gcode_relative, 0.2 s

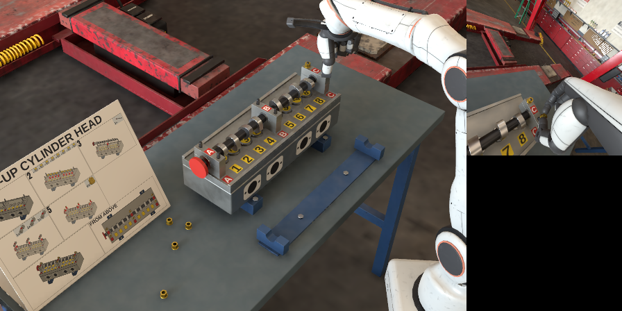R 326 -582 200, 0 1 -100, -12 -99 -1, 2, tips 24 48 155, 26 79 157, 9 64 89, -14 61 79, -31 59 72. Base. Camera 478 805 1178, 5 -73 -68, -100 -7 0

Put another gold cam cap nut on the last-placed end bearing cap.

G91 G1 X0.1 Y0.1 Z-2.8 A0.0 B0.0 C0.0 S0.0
